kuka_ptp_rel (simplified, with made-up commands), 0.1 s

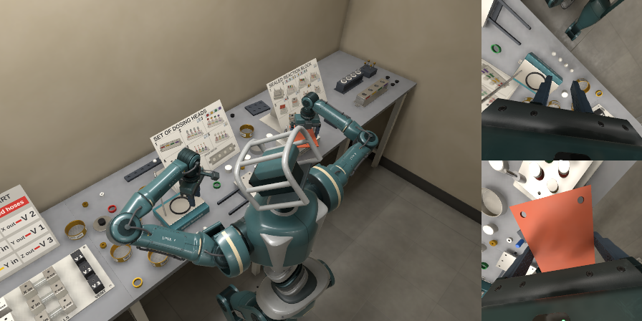R joints 108 82 -93 96 95 -103 45, 397 -478 999, 0 1 -100, -51 -86 -1, 109. L joints 139 51 -105 125 -52 92 108, 304 179 1091, 0 -1 -100, -60 80 -1, 37. Torso joints 342. Base. Camera -445 514 2094, 57 -42 -71, -59 -81 0

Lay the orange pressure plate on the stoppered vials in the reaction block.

R: PTP_REL {A1 3.65, A2 0.18, A3 -3.73, A4 -3.13, A5 -0.38, A6 0.24, A7 5.28}
R: GRIP(100.0)
